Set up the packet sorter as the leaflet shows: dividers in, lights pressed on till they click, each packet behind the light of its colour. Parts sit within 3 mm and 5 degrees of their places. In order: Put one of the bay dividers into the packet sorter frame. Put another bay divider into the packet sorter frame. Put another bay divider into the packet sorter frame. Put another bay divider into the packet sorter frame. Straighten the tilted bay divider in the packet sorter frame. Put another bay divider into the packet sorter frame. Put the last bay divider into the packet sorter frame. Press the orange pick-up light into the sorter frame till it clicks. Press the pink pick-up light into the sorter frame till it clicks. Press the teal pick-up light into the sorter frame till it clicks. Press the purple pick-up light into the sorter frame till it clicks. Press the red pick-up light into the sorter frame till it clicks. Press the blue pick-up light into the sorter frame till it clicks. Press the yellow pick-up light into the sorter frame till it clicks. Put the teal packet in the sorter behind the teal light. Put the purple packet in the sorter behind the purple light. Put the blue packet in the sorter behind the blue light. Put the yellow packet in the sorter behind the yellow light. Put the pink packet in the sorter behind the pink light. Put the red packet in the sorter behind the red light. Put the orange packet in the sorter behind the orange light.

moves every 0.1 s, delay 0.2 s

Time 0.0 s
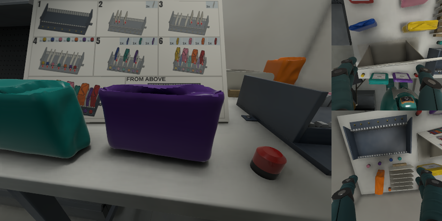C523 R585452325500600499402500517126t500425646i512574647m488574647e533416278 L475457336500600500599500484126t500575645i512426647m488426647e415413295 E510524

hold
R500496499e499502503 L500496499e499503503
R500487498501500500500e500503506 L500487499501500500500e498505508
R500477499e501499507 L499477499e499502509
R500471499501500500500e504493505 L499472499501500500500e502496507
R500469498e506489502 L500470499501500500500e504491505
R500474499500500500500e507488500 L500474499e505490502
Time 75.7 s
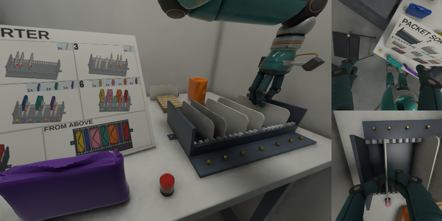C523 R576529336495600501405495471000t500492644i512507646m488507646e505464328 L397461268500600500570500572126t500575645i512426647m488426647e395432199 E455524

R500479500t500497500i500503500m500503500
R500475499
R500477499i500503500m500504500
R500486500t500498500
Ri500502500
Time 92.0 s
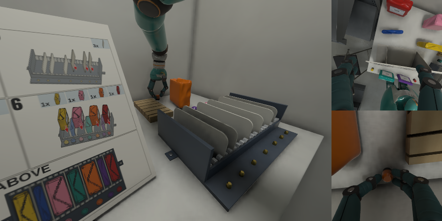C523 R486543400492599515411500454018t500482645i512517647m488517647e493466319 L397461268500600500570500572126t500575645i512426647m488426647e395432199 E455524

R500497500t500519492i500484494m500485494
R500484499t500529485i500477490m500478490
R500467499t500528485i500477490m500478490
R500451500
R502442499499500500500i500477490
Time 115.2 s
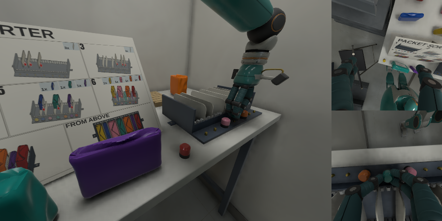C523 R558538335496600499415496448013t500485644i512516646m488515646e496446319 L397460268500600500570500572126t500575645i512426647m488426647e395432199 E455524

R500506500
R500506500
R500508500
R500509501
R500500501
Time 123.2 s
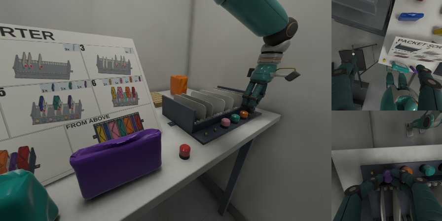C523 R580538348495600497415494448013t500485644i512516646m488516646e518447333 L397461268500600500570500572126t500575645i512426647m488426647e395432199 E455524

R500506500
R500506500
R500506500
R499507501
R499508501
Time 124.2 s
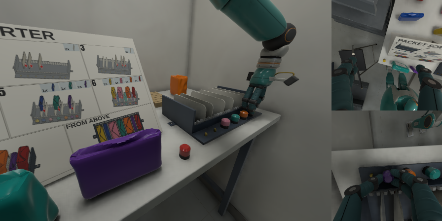C523 R580541348495600497415494448013t500485644i512516646m488515646e519449334 L397461268500600500570500572126t500575645i512426647m488426647e395433199 E455524

hold
Rt500523489i500480492m500481493 Lt500497500i500503500m500503500
R499498501t500510496i500491497m500492497 L502501501t500489500i500511500m500511500
R499484500t500499500i500501500m500501500 L513507504500498500500t500488500i500512500m500512500e502495499
R497467500t500498500i500502500m500502500 L527514508500496500500t500490500i500511500m500511500e505489501
R494449499m500502500 L539520510500494500500t500493500i500511500m500511500e506490504
R490442497t500497500i500503500m500503500 L547527513500492500500t500494500i500511500m500511500e506496512
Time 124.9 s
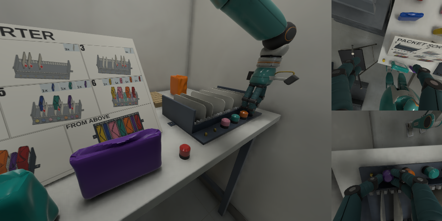C523 R580539348495600497415494447015t500484644i512517647m488516646e518448333 L400462269500600500569500573112t500565646i512436647m488436647e395432199 E455524

R485438496t500497501m500502500 L552528515500492500500t500494500i500511500m500511500
R481439495t500497501 L553528515500492499500t500494500i500511500m500511500
R478440495499500499500t500497501m500501501 L552528515500492499500t500493500i500511500m500511500
R475440494m500501501 L552528515500492500500t500492500i500511500m500511500
R472441493500500499500 L552527515500492500500t500491500i500512500m500512500
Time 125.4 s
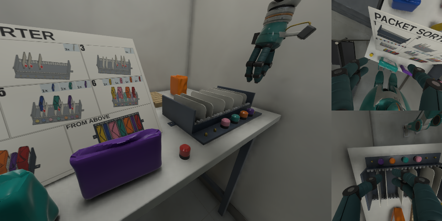C523 R574508347495600498415495447021t500481645i512519646m488518646e509431323 L425475276499600500558500581086t500555646i512452647m488452647e399430207 E455524

R471443493 L552527515500491499500t500491500i500512500m500512500
R470443493500500499500e482481467 L552528515500491499500t500491500i500512500m500512500
R470443493500500499500e485482467 L552528515501492500500t500491500i500511500m500511500e514501518
R470443493500500499500e489483469 L552528515501492500500t500489500i500506500m500506500e529505533
R471447493500500499500 L553529515499492500500t500488500i500504500m500504500
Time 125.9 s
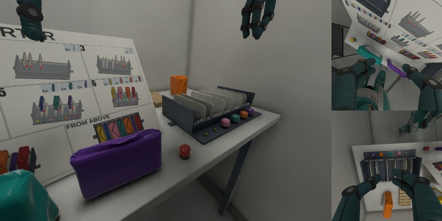C523 R559477343498600499415498448023t500479645i512519646m488520647e497421305 L453491284500600499545501589056t500542646i512469647m488469647e409433225 E455524

R476454495 L553526516500492500500t500488500
R482467496e500487482 L552527515501492500500t500493498i500507498m500507498
R490483498500500500500e503489489 L552528515501492500500t500496500i500501500m500501500
L553528515500492500500t500498500
R500500501 L552528515500492500500
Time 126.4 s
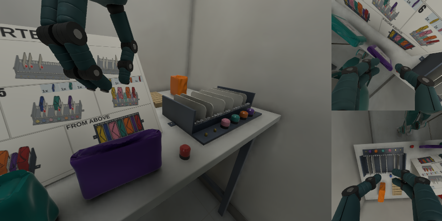C523 R545450339500600499415500448023t500479645i512519646m488520647e493413292 L482506292500600500531501595031t500526646i512478647m488478647e427437243 E455524

L547531514501493499500
L530531509501495499500
L513528504
L502518501
L500507500
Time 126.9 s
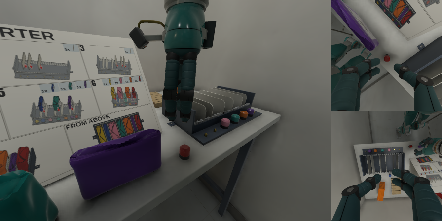C523 R544449339500600499415500448023t500479645i512519646m488520647e493412290 L506522300500600499518501598030t500524646i512478647m488478647e449447254 E455524

hold
L500500500
hold
hold
hold
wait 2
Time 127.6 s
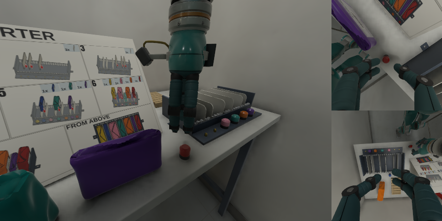C523 R544449339500600500415500448023t500479645i512519646m488520647e493412290 L507527300500600500518500598030t500524646i512478647m488478647e450450255 E455524

L503512500
L506524499
R500500500 L507530498
L506530499
L504526499
L501519500
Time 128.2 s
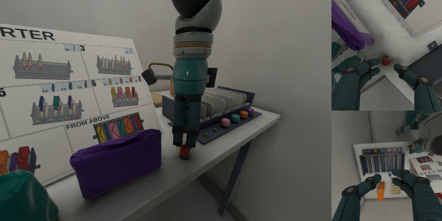C523 R544449339500600500415500448023t500479645i512519646m488520647e493412290 L509536299500600500518500598030t500524646i512478647m488478647e452454256 E455524

L500510500
hold
hold
hold
R488495509504496502500 L500500500t500491500i500506500m500506500
R475489518509491505500 L500501500t500489500
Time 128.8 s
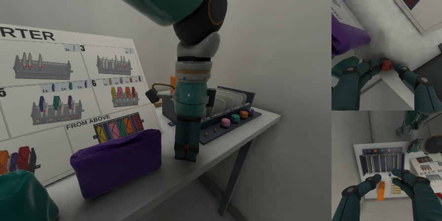C523 R544449339500600500415500448023t500479645i512519646m488520647e493412290 L510543299500600500518500598030t500524646i512478647m488478647e454460257 E455524

R462482523513487507500 Lt500494500i500506500m500506500
R453477524516485509500e498491480 Lt500498500i500503500m500506500
R448473522517483510500 Lt500494497i500505498m500505498
R446471518516483511500 L500499500t500483493i500512495m500511495
R445470513515483511500 L500489500t500475487i500518492m500517492
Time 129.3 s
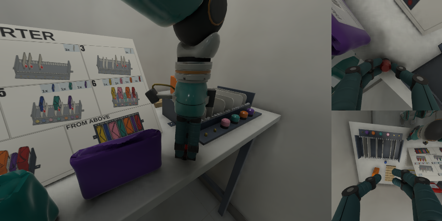C523 R529442349489598516425502434023t500479645i512519646m488520647e492410285 L510544299500600500518500598018t500517646i512482647m488483647e454460257 E455524

R445468507515484511500 L500477500i500518493m500517493
R445467502514484511500 L500466500t500476488i500519493m500518493
R446467497513483511500 L500460499i500520492m500519492
R447467492513483511500e503492479 L500464500t500476488
R448467488512483511500 L500475500
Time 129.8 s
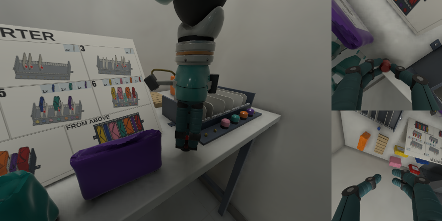C523 R499426354463587534448511415023t500479645i512519646m488520647e492407274 L510535299500600500518500598014t500514645i512483647m488484646e453455256 E455524

R449466483511483510500 L500488500
R451465479511483510500 L500495500
R452468475510483510500
R454468471509483510500
R456469467509482510500
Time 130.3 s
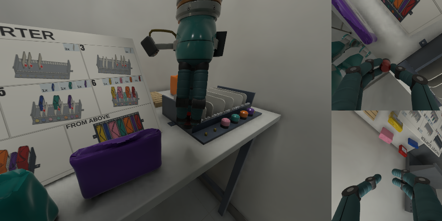C523 R470407347437570534474523406023t500479645i512519646m488520647e493403264 L510523299500600500518500598014t500514645i512483647m488484646e452448255 E455524

R460471465509483509500
R468477470507486507500
R478483477504490505500
R489491488502494503500
R496497496
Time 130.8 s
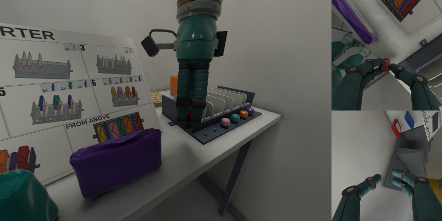C523 R447391329419554522498535406023t500479645i512519646m488520647e493402256 L510523299500600500518500598014t500514645i512483647m488484646e452448255 E455524

R500500500500500501500
hold
hold
R500500500
B500498499
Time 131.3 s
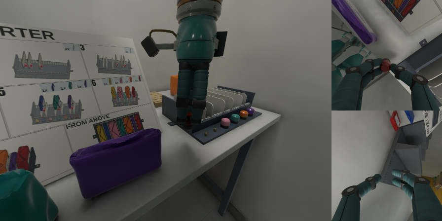C523 R444389326416551519502537407023t500479645i512519646m488520647e494402255 L510523299500600500518500598014t500514645i512483647m488484646e452448255 E455524

B500495497
B499490496
B498486494
B498482492
B498479490
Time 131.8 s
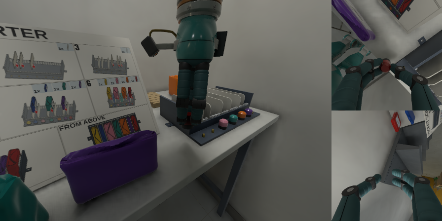C523 R444389326416551519502537407023t500479645i512519646m488520647e493402254 L510523299500600500518500598014t500514645i512483647m488484646e451448255 E455524

Lt500477489 B498476489
B498473487
B497470486
B497468485
B497466484
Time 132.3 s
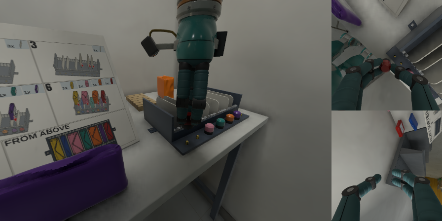C523 R444389326416551519502537407023t500479645i512519646m488520647e492402254 L510523299500600500518500598014t500514645i512483647m488484646e450448254 E455524

B496464483
B496463483
B496462483
B496461482
B496461482
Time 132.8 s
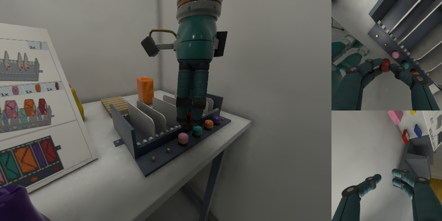C523 R444389326416551519502537407023t500479645i512519646m488520647e492402253 L510523299500600500518500598014t500514645i512483647m488484646e450448253 E455524

B496462482
B496463483
B497464483
B497466484
B497468485
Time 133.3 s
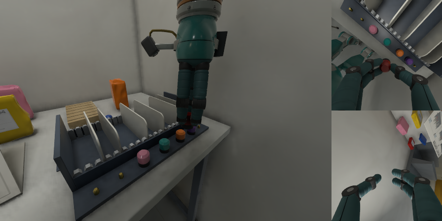C523 R444389326416551519502537407023t500479645i512519646m488520647e492402253 L510523299500600500518500598014t500514645i512483647m488484646e450448253 E455524

B497470486
B497472487
B498475489
B498479490
B498483492
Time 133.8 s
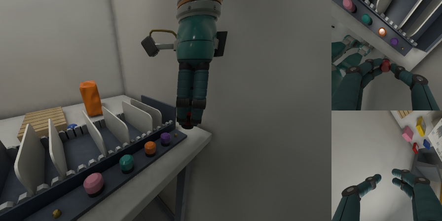C523 R444389326416551519502537407023t500479645i512519646m488520647e492402254 L510523299500600500518500598014t500514645i512483647m488484646e450448254 E455524

B499486493
B499490495
B499494497
hold
Lt500478489m500518492
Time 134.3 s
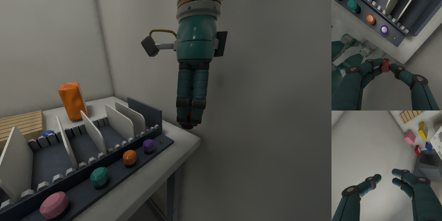C523 R444389326416551519502537407023t500479645i512519646m488520647e493402254 L510523299500600500518500598014t500514645i512483647m488484646e451448255 E455524

hold
hold
hold
hold
hold
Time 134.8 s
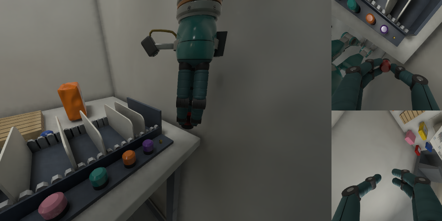C523 R444389326416551519502537407023t500479645i512519646m488520647e494402255 L510523299500600500518500598014t500515645i512483647m488484646e452448255 E455524

L498501501500501500500
L491506505499509500500
L482513510499519501500
L472520515498529501500
L467524518498534501500
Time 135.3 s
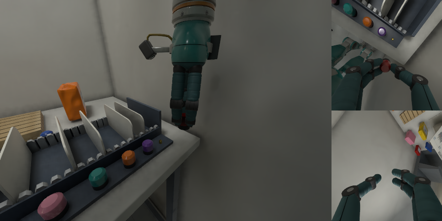C523 R444389326416551519502537407023t500479645i512519646m488520647e494402255 L507525301500600499527501596014t500515645i512483647m488484646e451449255 E455524

L472523515498528501500
L482519510499519501500
L492511505500510501500
L498505502
hold
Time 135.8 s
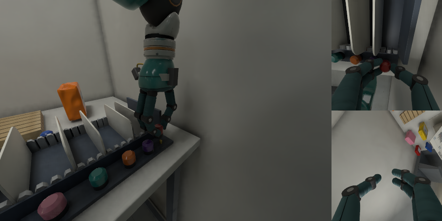C523 R444389326416551519502537407023t500479645i512519646m488520647e494402255 L494536307497600496567505574014t500515645i512483647m488484646e447459255 E455524

L500500500
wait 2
L501500500
L503502500
L504503500500500499500
L504504500
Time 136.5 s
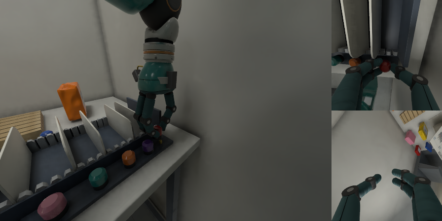C523 R444389326416551519502537407023t500479645i512519646m488520647e494402255 L494537308497600497568505573014t500515645i512483647m488484646e448459256 E455524

L503503501
L502504500
L500504500
L500505500
L500506500
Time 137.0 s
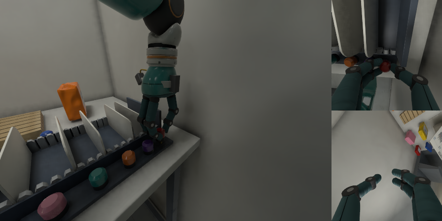C523 R444389326416551519502537407023t500479645i512519646m488520647e494402255 L496539308497600497568504573014t500515645i512483647m488484646e449461256 E455524

L500506499
L500506500
L500506500
L500506500
L500508500i500521490m500519492
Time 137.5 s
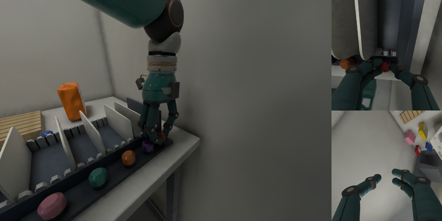C523 R444389326416551519502537407023t500479645i512519646m488520647e494402255 L496541308498600497568504573014t500514645i512483647m488484646e449463256 E455524

hold
L500500501
L499500500t500477489i500522491m500520492
hold
hold
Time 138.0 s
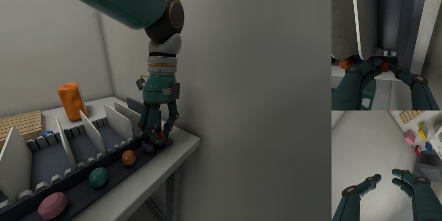C523 R444389326416551519502537407023t500479645i512519646m488520647e493402255 L496542308498600497568504573013t500514645i512483646m488484646e449463256 E455524

hold
hold
Lt500482492i500517493m500515494
L499497500t500494498i500506498m500505498
L498485499t500501500i500499500m500499500
L496470497t500502500i500498500m500498500
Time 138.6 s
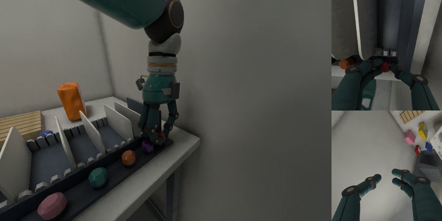C523 R444389326416551519502537407023t500479645i512519646m488520647e494402255 L496542308498600497568504573014t500515645i512483646m488484646e449463256 E455524

L489456489501498500500t500501499i500496500m500497500
L481453478500497500500t500504500i500498500
L471460469500496500500i500499500
L463471462500495500500t500503500
L459481458500494500500
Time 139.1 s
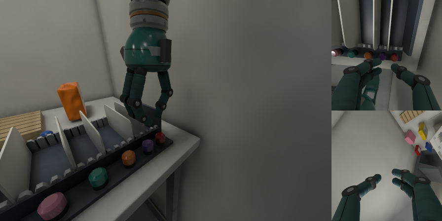C523 R444389326416551519502537407023t500479645i512519646m488520647e494402255 L490523301497600498566503575020t500519645i512481646m488481646e440451253 E455524

L457488455499493500500
L457494454499494500500
L457497455499494500500
L456498455499494500500e460492453
L456498454499493500500e462493448
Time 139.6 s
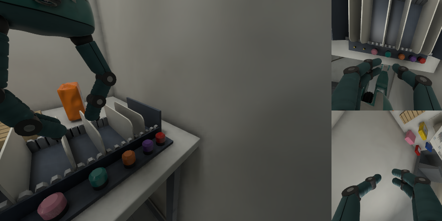C523 R444389326416551519502537407023t500479645i512519646m488520647e494402255 L468515278498600499557502582023t500521645i512481646m488481646e414441235 E455524

L457498454499493500500e466496445
L457499455499494499500e470498441
L457497456500494500500
L458497455500494500500
L457497455500494500500
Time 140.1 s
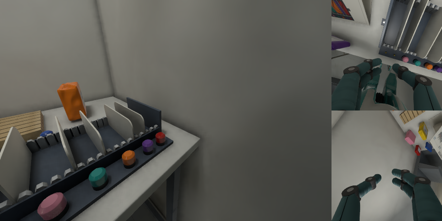C523 R444389326416551519502537407023t500479645i512519646m488520647e494402255 L444513254499600499547501588023t500521645i512481646m488481646e395438206 E455524

L457498455499494500500
L458498456499494500500e501501428
L458497456500494500500e510500428
L458497456500494500500e516501431
L457497456500493500500
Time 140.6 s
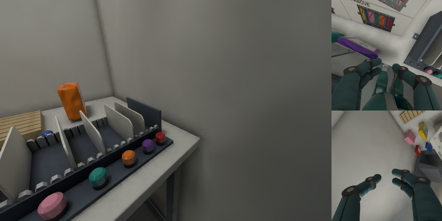C523 R444389326416551519502537407023t500479645i512519646m488520647e494402255 L421512230499600500537501593023t500521645i512481646m488481646e390440167 E455524

L456497456500493500500
L457498456500494500500
L458497457500494500500
L457496456500494500500
L457497456500494500500
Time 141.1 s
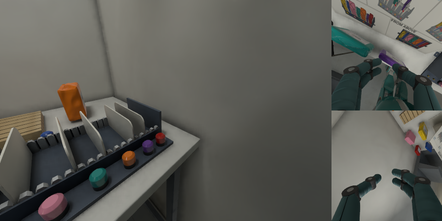C523 R444389326416551519502537407023t500479645i512519646m488520647e494402255 L398511205500600500525500597023t500521645i512481646m488481646e402441133 E455524

L457498456500494500500e521504477
L457500456500494501500
L457503457500494501500
L458510458500494500500
L460520460500494500500
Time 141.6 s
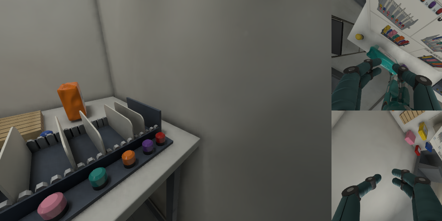C523 R444389326416551519502537407023t500479645i512519646m488520647e494402255 L375509181500600501514499599023t500521645i512481646m488481646e415442118 E455524

L466533466500495500500
L474543475500496501500
L486542486
L495534495
L499520500
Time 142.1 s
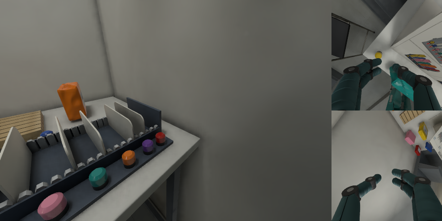C523 R444389326416551519502537407023t500479645i512519646m488520647e494402255 L357525162501600501505499600023t500521645i512481646m488481646e414442119 E455524

L500508501
hold
hold
hold
L500501500
L499501500
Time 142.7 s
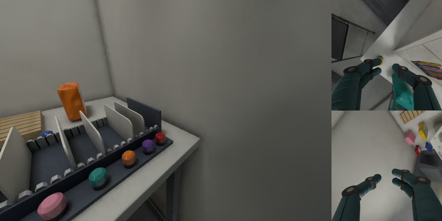C523 R444389326416551519502537407023t500479645i512519646m488520647e494402255 L357532162500600501505499600023t500521645i512481646m488481646e412443121 E455524

hold
hold
hold
L500484500t500503500i500496500m500496500
L502469502e509500491
L511462514500502500500
